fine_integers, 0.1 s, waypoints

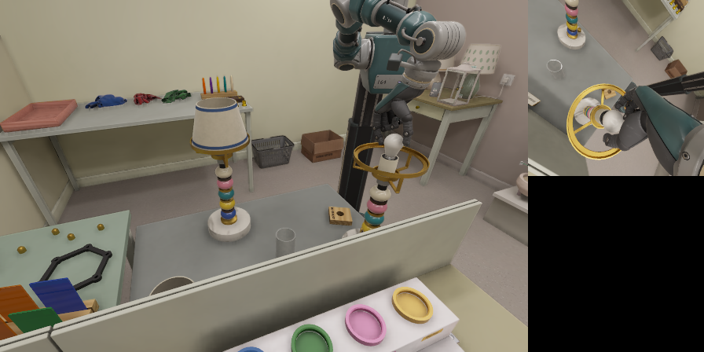R 625 -136 399, 30 20 -93, -79 -50 -35, 36, tips 15 12 124, 15 83 126, 6 43 70, -10 41 60, -22 40 55. Base. Camera 1249 -399 659, -85 -8 -52, -9 100 -1
62514,-13613,39879,-24652,13500,-2403,3625,1469,1165,12428,1470,8252,12559,615,4328,7002,-969,4122,6049,-2185,4030,5453,0,0,0

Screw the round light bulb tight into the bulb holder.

62459,-13517,39895,-24708,13394,-2355,3703,1414,1124,12424,1473,8306,12559,616,4328,7402,-969,4022,6548,-2199,4057,5675,-22,-52,5
